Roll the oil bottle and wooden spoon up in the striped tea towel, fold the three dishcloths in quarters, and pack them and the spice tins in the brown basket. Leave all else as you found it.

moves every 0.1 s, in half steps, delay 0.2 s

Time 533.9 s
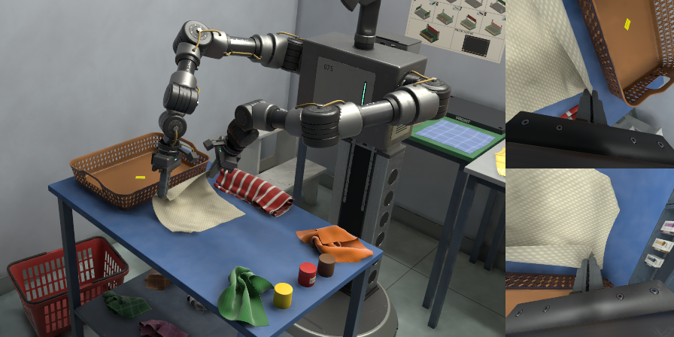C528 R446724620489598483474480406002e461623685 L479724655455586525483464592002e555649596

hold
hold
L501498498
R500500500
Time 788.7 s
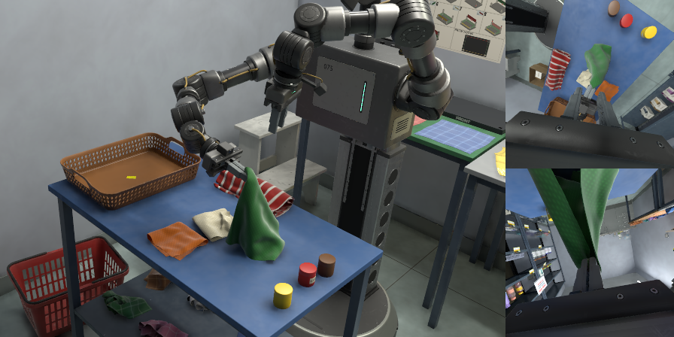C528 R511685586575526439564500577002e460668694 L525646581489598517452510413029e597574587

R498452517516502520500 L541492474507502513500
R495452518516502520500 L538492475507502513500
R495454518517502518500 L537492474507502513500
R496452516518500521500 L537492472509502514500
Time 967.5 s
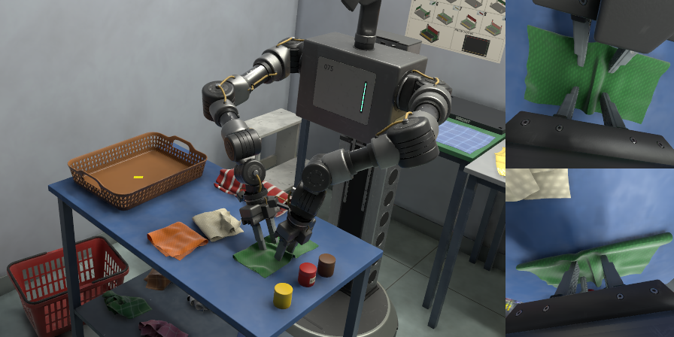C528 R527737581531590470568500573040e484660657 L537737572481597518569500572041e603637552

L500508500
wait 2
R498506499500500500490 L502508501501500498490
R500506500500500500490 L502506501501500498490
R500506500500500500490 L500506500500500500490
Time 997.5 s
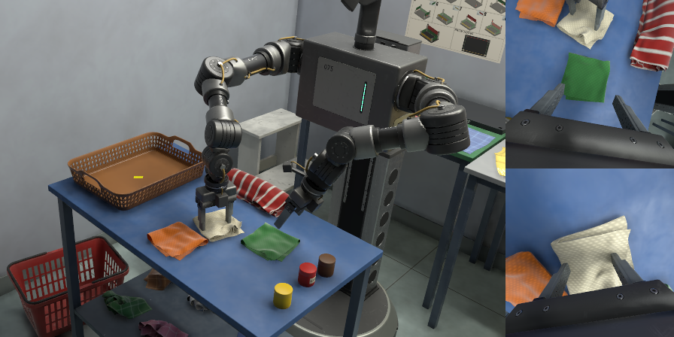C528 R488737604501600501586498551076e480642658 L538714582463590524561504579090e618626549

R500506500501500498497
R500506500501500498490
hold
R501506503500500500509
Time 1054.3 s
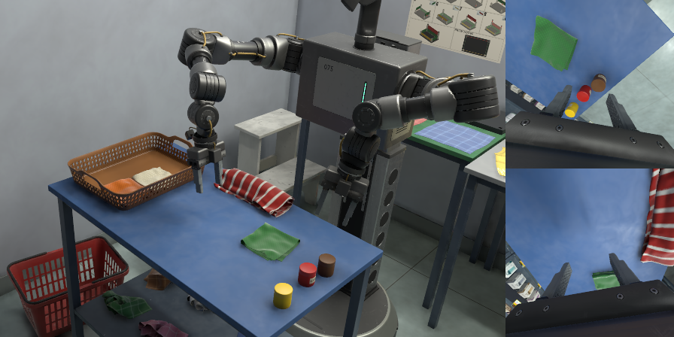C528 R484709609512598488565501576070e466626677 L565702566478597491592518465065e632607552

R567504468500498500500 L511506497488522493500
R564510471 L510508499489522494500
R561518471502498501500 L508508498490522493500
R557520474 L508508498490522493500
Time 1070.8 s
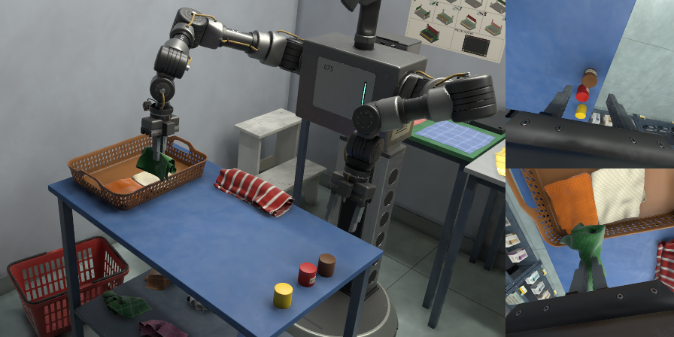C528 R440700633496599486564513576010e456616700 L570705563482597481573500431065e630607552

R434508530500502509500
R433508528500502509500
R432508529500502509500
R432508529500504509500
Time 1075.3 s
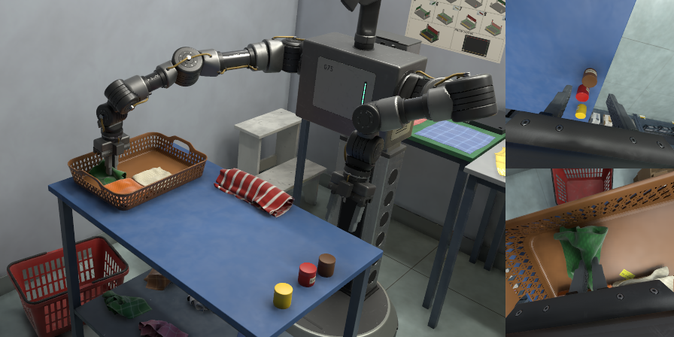C528 R398733667494600503566502575010e456647693 L570704563482597481573500431065e630607552

R499508497
R500510500501500498500
R500512500
R500514500
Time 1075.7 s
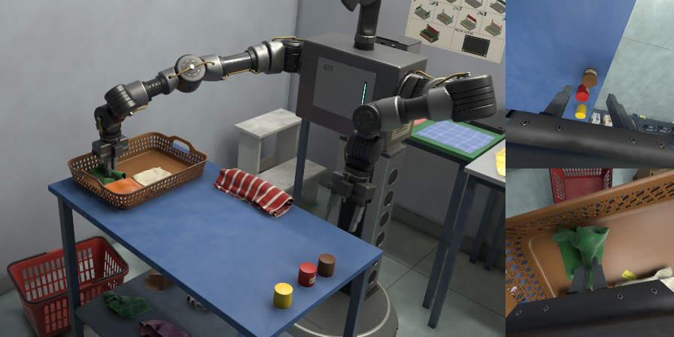C528 R397735666496600503566501575010e458651689 L570704563482597481573500431065e630607552

hold
R500500500
R499500502
hold
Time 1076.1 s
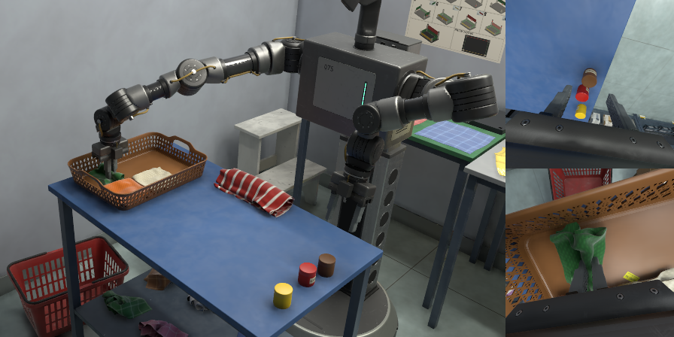C528 R397736666496600503566500575010e459653687 L570704563482597481573500431065e630607552

hold
hold
hold
hold
hold
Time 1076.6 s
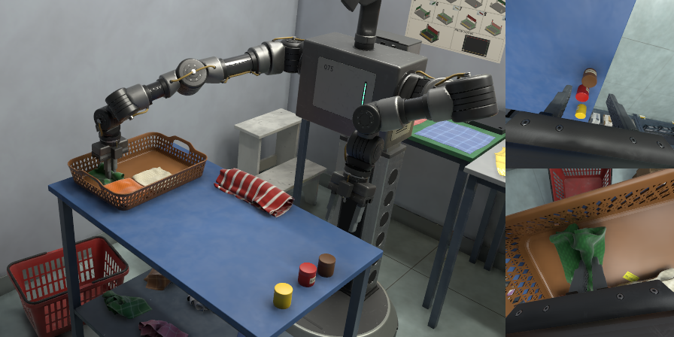C528 R397736666496600503566500575010e459652687 L570704563482597481573500431065e630607552

R502504501
hold
hold
R499504502
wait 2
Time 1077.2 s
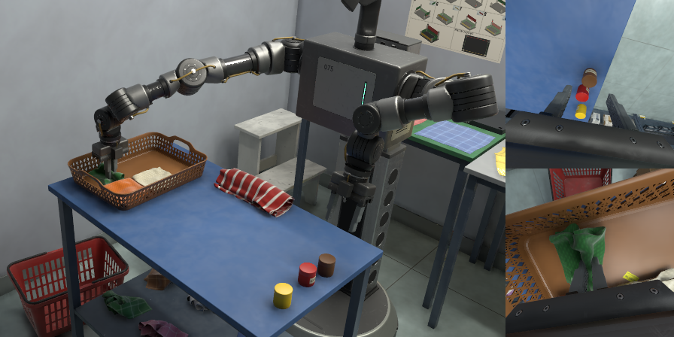C528 R397736666496600503566500575010e459652688 L570704563482597481573500431065e630607552

R500504500500500500510
R500504500500500500508
hold
hold
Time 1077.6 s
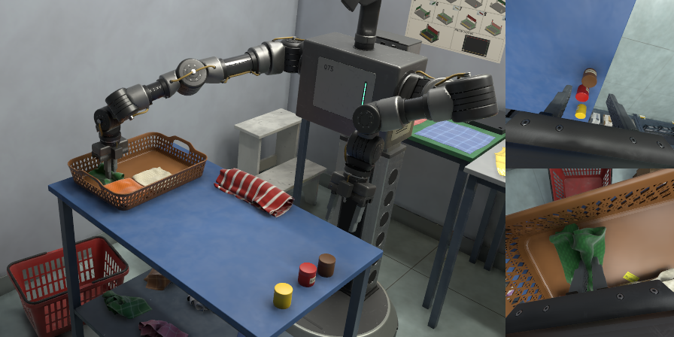C528 R397736666496600503566500575013e459653687 L570704563482597481573500431065e630607552

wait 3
R500504500
hold
hold
R500504500500500500512
R500506500
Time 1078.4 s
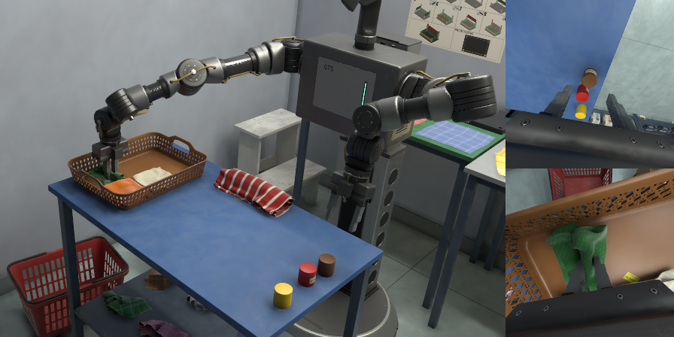C528 R397736666496600503566500575018e459653687 L570704563482597481573500431065e630607552

hold
hold
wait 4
R499506502500500500513
hold
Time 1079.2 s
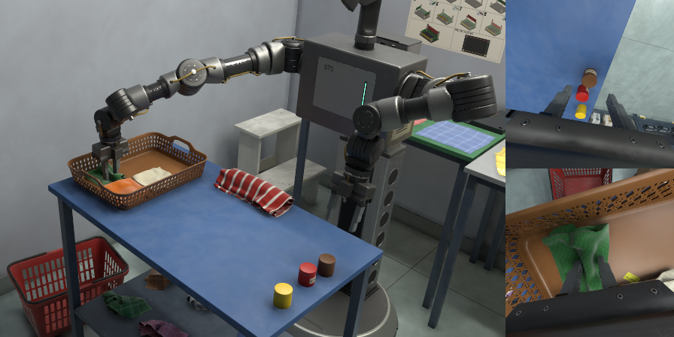C528 R397736666496600503566500575030e459653687 L570704563482597481573500431065e630607552

hold
hold
R500508500
hold
R502506501
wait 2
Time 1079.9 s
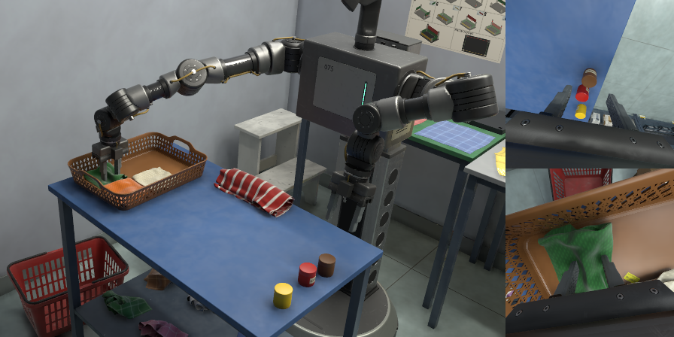C528 R397736666496600503566501575042e459653688 L571704563482597481573500431065e630607552

hold
R500506500500500500513
hold
hold
R499508502
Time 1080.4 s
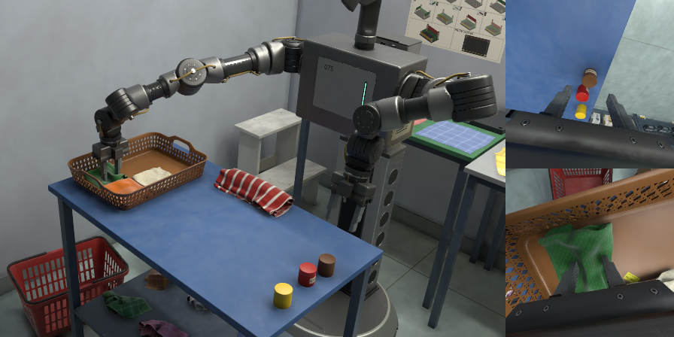C528 R397736666496600503566501575043e459653688 L570704563482597481573500431065e630607552

hold
R499506502
hold
hold
R499506502500500500513
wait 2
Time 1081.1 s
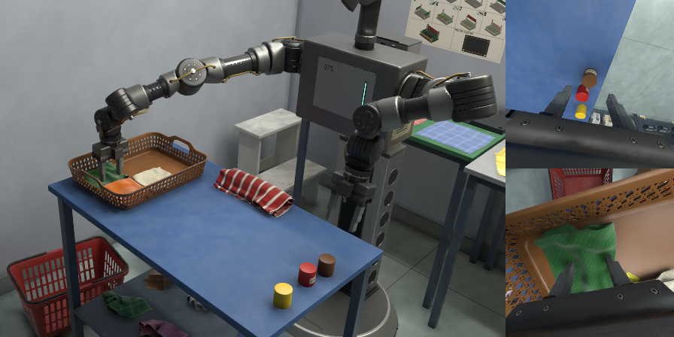C528 R397736666496600503566501575055e459653688 L570704563482597481573500431065e630607552

hold
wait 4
R500506500500500500506
hold
hold
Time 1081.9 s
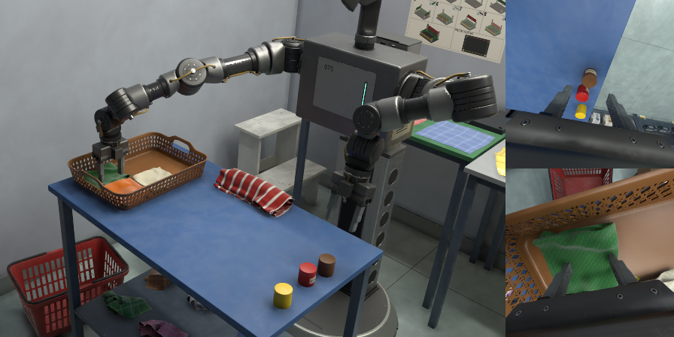C528 R397736666496600503566501575067e459653688 L570704563482597481573500431065e630607552

hold
R499504502
hold
hold
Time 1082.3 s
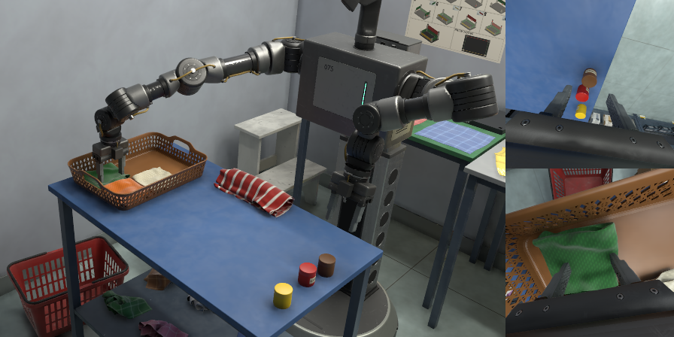C528 R397736666496600503566501575072e459653688 L570704563482597481573500431065e630607552

hold
R500482500
R500462500503500499500
R501450503
R502452501
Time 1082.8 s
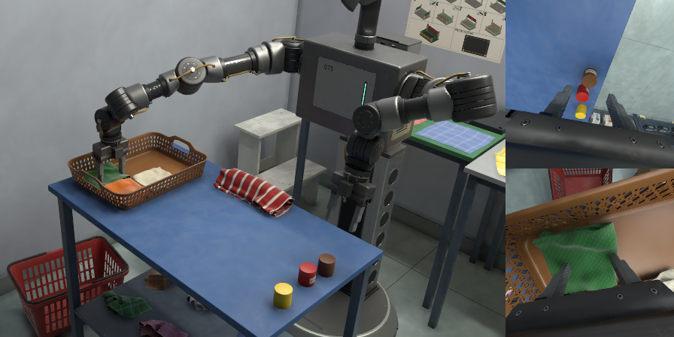C528 R397735666496600503566501575073e458651689 L570704563482597481573500431065e630607552

R502470501
R502490501
hold
hold
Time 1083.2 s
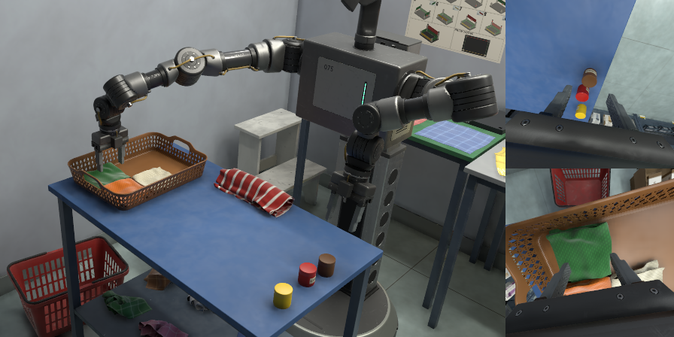C528 R398726666496600504566500575073e457644689 L570704563482597481573500431065e630607552

R517472502500500500531
R532440504497500501500
R537420504494500503500
R539426503495500502500
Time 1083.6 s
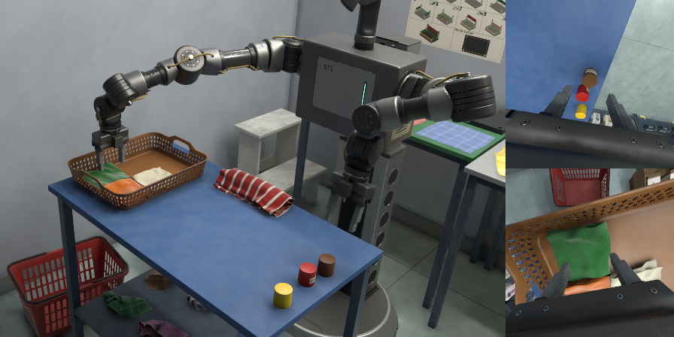C528 R399725666497600504566499575073e456642692 L570705563482597482573500431065e630607552

R556448496496500498500e492446562
R576470489e497450553
R588480488500502496500e500460543
R592480490500504496500e501470532
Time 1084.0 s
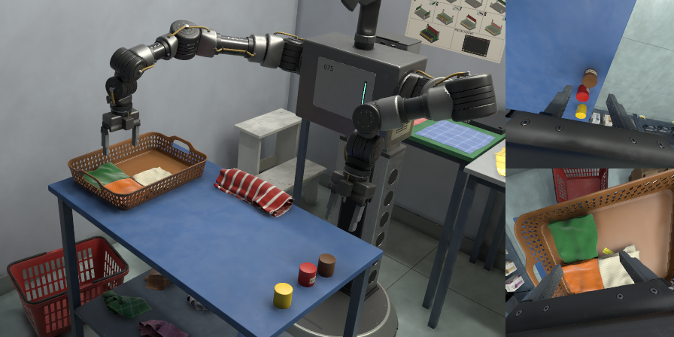C528 R408710667495600500566503575104e451627710 L570704564482597481573500431065e630607552

R592480490500504496500e504468522
R590480489500502496500e505472516
R588480488501502494500e505478507
R591482487501502494500e508470502
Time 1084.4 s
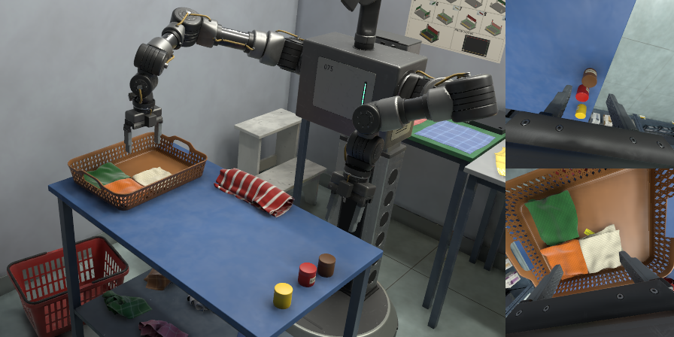C528 R427706664497600500568502574104e452619718 L570704563482597481573500431065e630607552

R589492487e507474495
R589500487e505486491
R589504487
R587504486
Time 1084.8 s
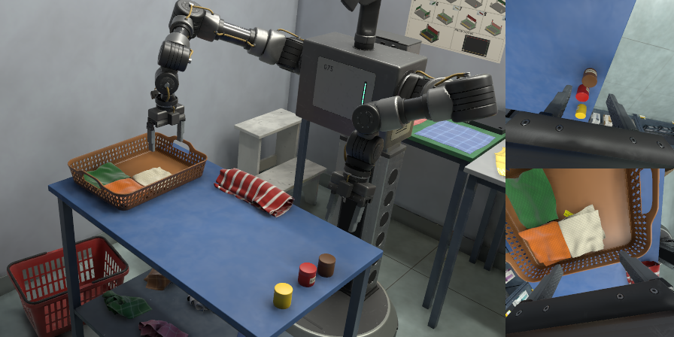C528 R446702662499600501568500573104e453614719 L570704563482597481573500431065e630607552

R590504485
R590504485
R589504487
R589504487e512492457
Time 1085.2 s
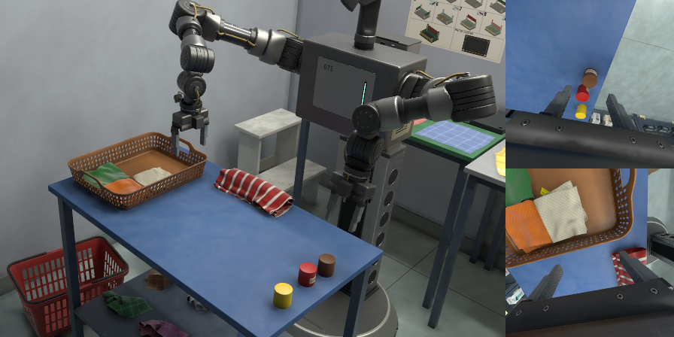C528 R465703658499600501569500573104e454613714 L570704563482597481573500431065e630607552

R589504487e516490449
R589504487e520490442
R587504486
R586508487
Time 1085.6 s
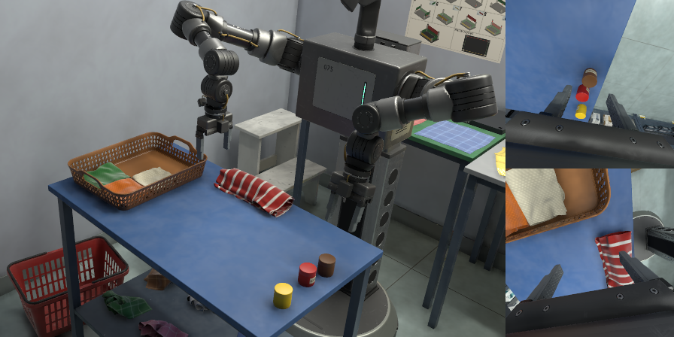C528 R484704656499600501569500573104e457612704 L570704563482597481573500431065e630607552

R580522491
R575538495
R573544496
R568542496
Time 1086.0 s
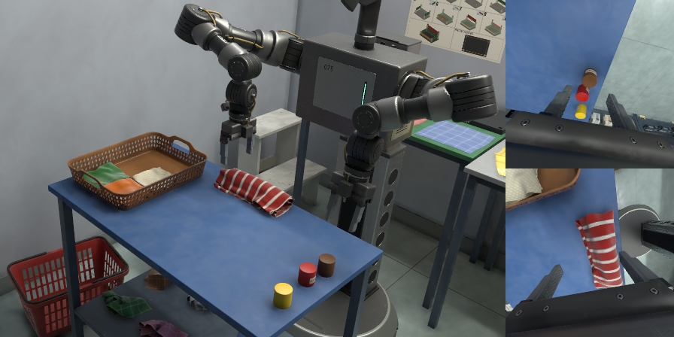C528 R503706653499600501569500573104e462612690 L570704563482597481573500431065e630607552

R542526498498500499500
R516510500
hold
hold
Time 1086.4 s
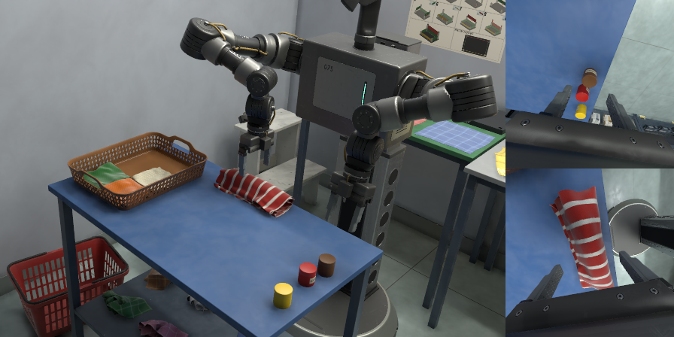C528 R516715652500600501569500573104e468618677 L570705563482597482573500431065e630607552

hold
hold
hold
R498500499
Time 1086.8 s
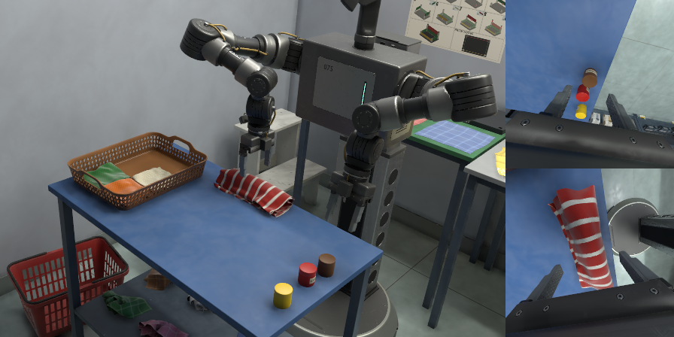C528 R516715652500600500569500573104e468619677 L570704563482597481573500431065e630607552

hold
hold
hold
R500520500
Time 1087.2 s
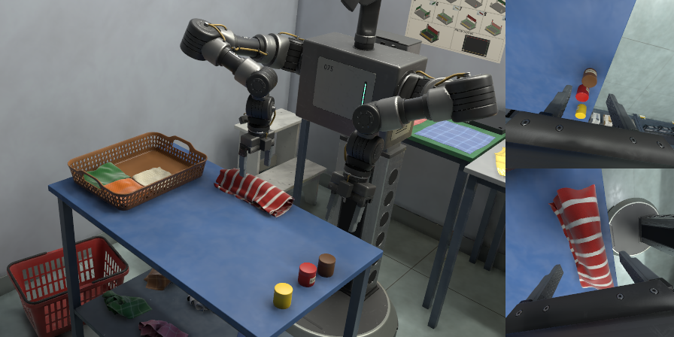C528 R516715652500600500569500573104e467619677 L570704563482597481573500431065e630607552

R500540500e499532488
R499550502e500540487
R499548502e499540490
R501530503
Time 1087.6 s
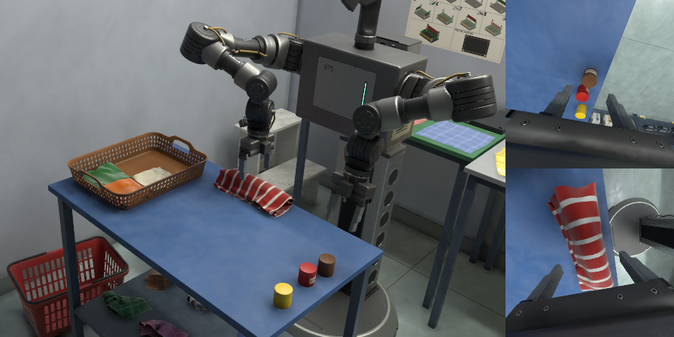C528 R516719652500600500569500573104e467622676 L570704563482597481573500431065e630607552

hold
hold
hold
hold
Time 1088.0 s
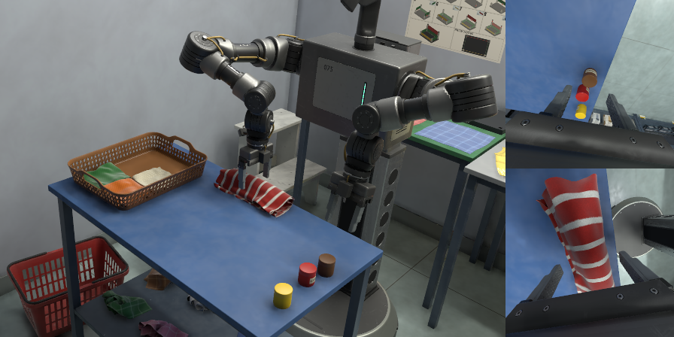C528 R516726652500600500569500573104e467628674 L570704563482597481573500431065e630607552

R498506499
R500510500
R501512498
R501510498
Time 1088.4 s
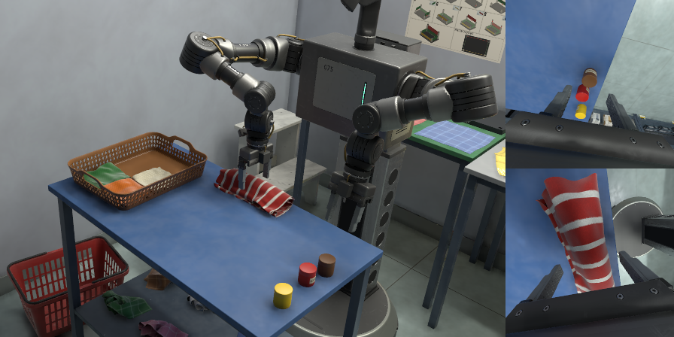C528 R516726652500600500569500573104e467628674 L570704563482597481573500431065e630607552

R500512500
R499512502
R500512500
R500510500
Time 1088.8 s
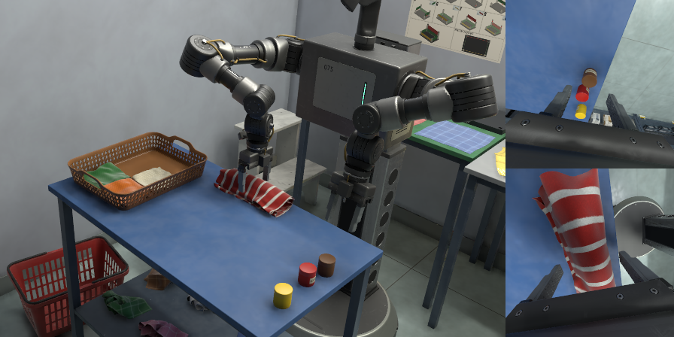C528 R516729652500600500569500573104e467630674 L570704563482597481573500431065e630607552

R500510500
R500512500
R500512500
R500510500
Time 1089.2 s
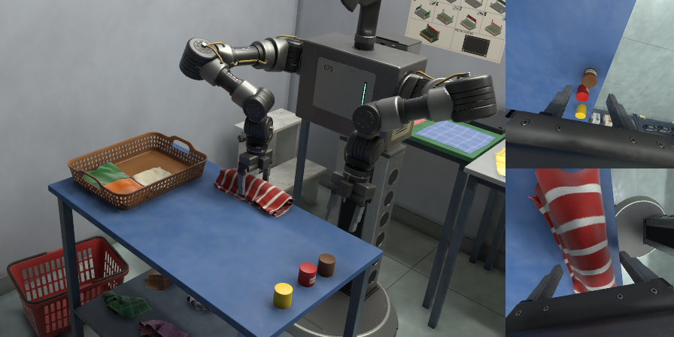C528 R516731652500600500569500573104e467633673 L570704563482597481573500431065e630607552

R500506500
hold
hold
R500500500498500499480
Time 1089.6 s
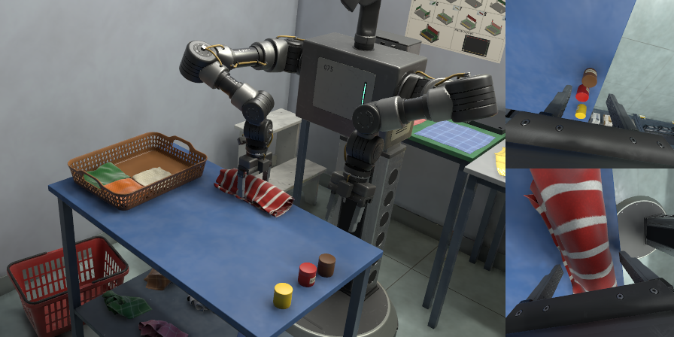C528 R516733652500600500569500573104e467635673 L570704563482597481573500431065e630607552

hold
hold
hold
hold
hold
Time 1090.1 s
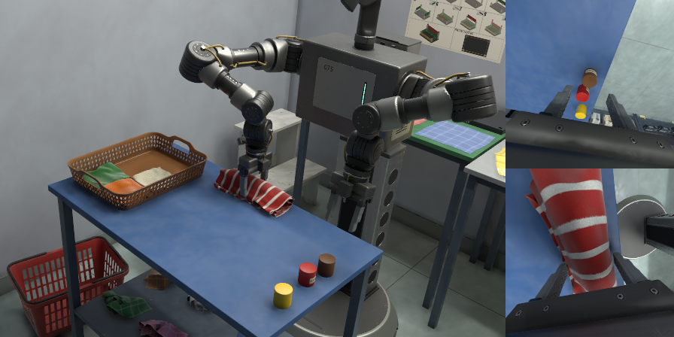C528 R516733652500600499569500573084e467635674 L570704563482597481573500431065e630607552

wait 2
R502500501500500500460
R502500501500500500460
R500500500500500500460
R500500500500500500460
R500500500500500500490
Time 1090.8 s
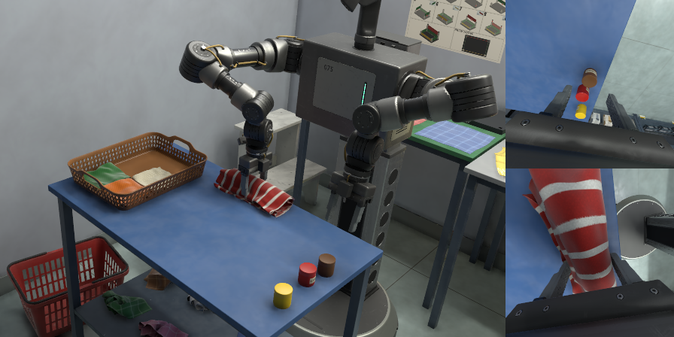C528 R516733652500600500569500573068e467635673 L570704563482597481573500431065e630607552

R500502500503500499490
R499502502503500499490
R499502502500500500490
hold
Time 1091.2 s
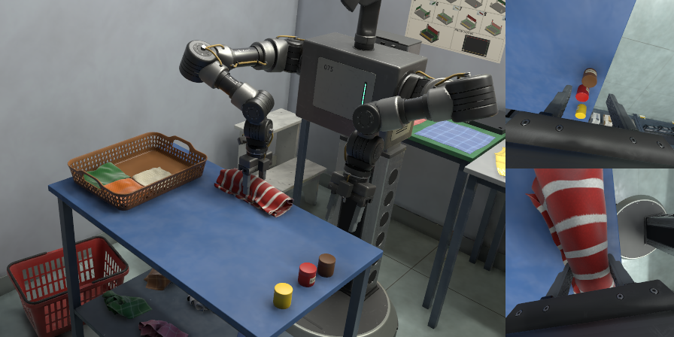C528 R516733652500600500569500573060e467635673 L570704563482597481573500431065e630607552

hold
R499502502503500499500
hold
hold
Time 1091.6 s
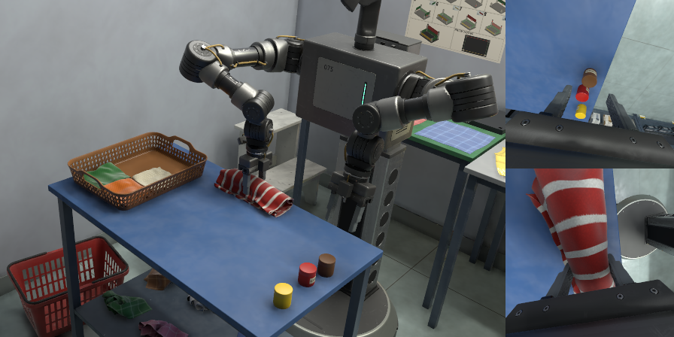C528 R516733652500600499568501573060e467635673 L570704563482597481573500431065e630607552

hold
R499496502
R499492502
R498488499
R497484496
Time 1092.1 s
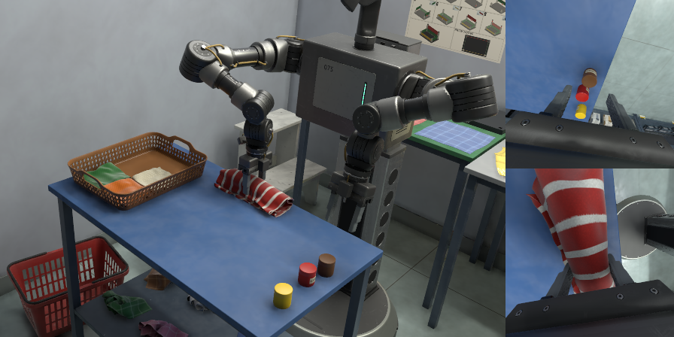C528 R516733652500600500568500573059e467634673 L570704563482597481573500431065e630607552

R497482496
R496478495
R494478494
R494480494
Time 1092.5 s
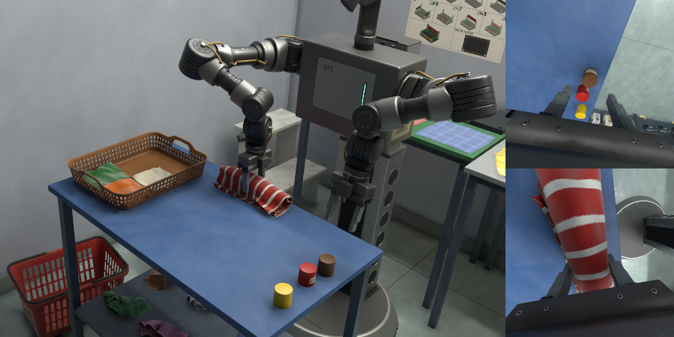C528 R515730651500600500568500573059e466632674 L570704563482597481573500431065e630607552

R496480495
R496480495
R496480495
R496482495
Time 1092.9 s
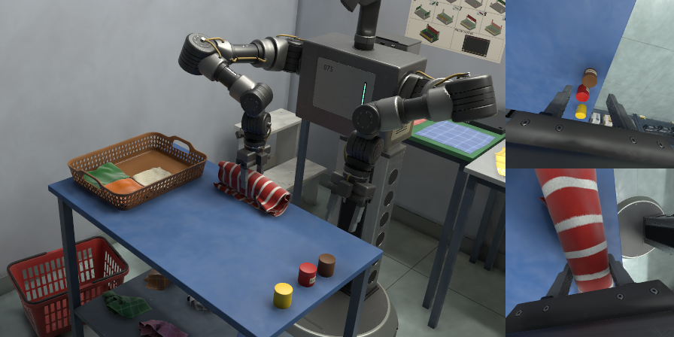C528 R514726650500600500568500573059e466629675 L570704563482597481573500431065e630607552

R497488496
hold
hold
hold
